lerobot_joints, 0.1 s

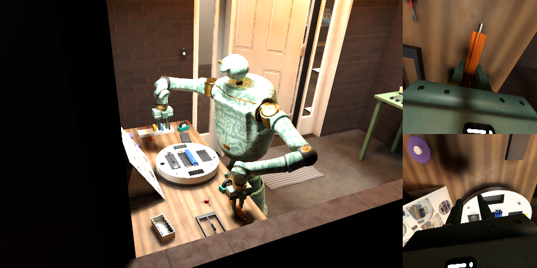R joints 97 57 -79 119 -130 120 122, 443 -250 181, 1 1 -100, -98 19 -1, 34. L joints 72 75 -82 114 101 -90 -38, 413 378 21, 0 0 -100, -97 25 0, 26. Torso joints 260. Base. Camera 1227 1141 1022, -53 -69 -49, -80 60 3
{"right_j1.pos": 96.6, "right_j2.pos": 57.4, "right_j3.pos": -78.9, "right_j4.pos": 119.3, "right_j5.pos": -129.6, "right_j6.pos": 119.9, "right_j7.pos": 121.7, "right_grip.pos": 31, "left_j1.pos": 72.0, "left_j2.pos": 75.1, "left_j3.pos": -81.8, "left_j4.pos": 114.2, "left_j5.pos": 101.2, "left_j6.pos": -89.8, "left_j7.pos": -37.6, "left_grip.pos": 24, "t1.pos": 259.8, "forward.pos": 0.0, "left.pos": 0.0, "turn_left.pos": 0.0}

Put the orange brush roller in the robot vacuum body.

{"right_j1.pos": 96.6, "right_j2.pos": 57.4, "right_j3.pos": -78.8, "right_j4.pos": 119.4, "right_j5.pos": -129.6, "right_j6.pos": 119.9, "right_j7.pos": 121.8, "right_grip.pos": 31, "left_j1.pos": 72.8, "left_j2.pos": 75.4, "left_j3.pos": -81.4, "left_j4.pos": 114.7, "left_j5.pos": 102.4, "left_j6.pos": -91.0, "left_j7.pos": -37.2, "left_grip.pos": 0, "t1.pos": 259.8, "forward.pos": 0.0, "left.pos": 0.0, "turn_left.pos": 0.0}
